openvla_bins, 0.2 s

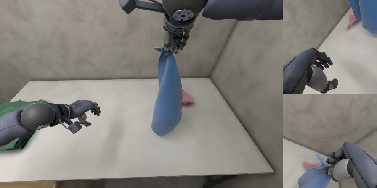R 86 -146 402, 6 51 86, 22 -85 48, 0, tips 15 35 125, 21 51 126, 2 48 126, -13 47 122, -27 49 110. L -216 109 544, 6 61 79, -42 73 -54, 39, tips 15 -20 124, 21 -74 125, 4 -74 125, -13 -75 122, -28 -78 109. Base. Head 0 45. Camera 1494, 0 -71 -71

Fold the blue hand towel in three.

128 128 128 128 128 128 0 128 128 128 128 128 128 128 128 128 128 128 128 128 128 128 128 128 128 128 128 128 105 128 128 128 128 128 128 128 128 128 128 128 128 128 128 128 128 128 128 128 128
